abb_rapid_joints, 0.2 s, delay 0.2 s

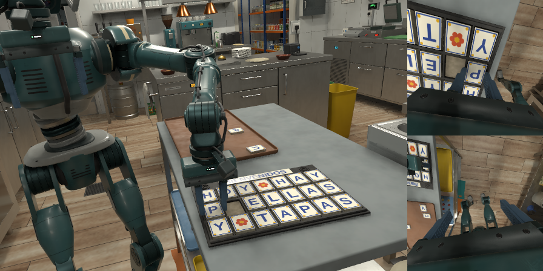R joints 98 21 -67 96 -79 115 -101, 412 -61 302, 0 0 -100, 0 -100 0, 110. L joints 84 24 -99 61 90 -78 14, 582 174 23, -1 1 -100, -40 -92 -1, 39. Torso joints 416. Base. Camera 1047 -123 404, -79 50 -36, 56 82 -9
T_ROB_R: MoveAbsJ [98.1,21.1,-66.9,96.2,-78.7,114.7,-100.8], vmax, fine, tool0;
T_ROB_R: g_MoveTo 110.0;
T_ROB_L: MoveAbsJ [83.9,23.5,-99.0,60.9,90.4,-78.1,14.3], vmax, fine, tool0;
T_ROB_L: g_MoveTo 38.7;
Set_torso [415.9];
Set_base [0.0,0.0,0.0];

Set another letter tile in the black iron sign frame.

T_ROB_R: MoveAbsJ [98.1,21.1,-66.9,96.2,-78.7,114.8,-100.9], vmax, fine, tool0;
T_ROB_L: MoveAbsJ [83.8,23.5,-99.1,60.9,90.3,-78.0,14.3], vmax, fine, tool0;
T_ROB_L: g_MoveTo 52.7;
Set_base [0.2,-0.1,0.0];
